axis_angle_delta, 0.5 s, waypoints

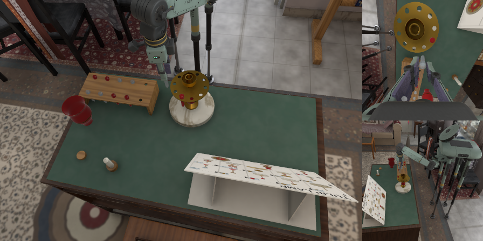R 662 252 271, 0 0 -100, 94 35 0, 17. Base. Camera 1116 559 920, -41 -25 -88, -37 92 -9

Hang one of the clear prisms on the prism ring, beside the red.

position: -0.5 2.6 -0.8; rotation: 0.12 0.10 0.99 3.3; gripper: 1.4
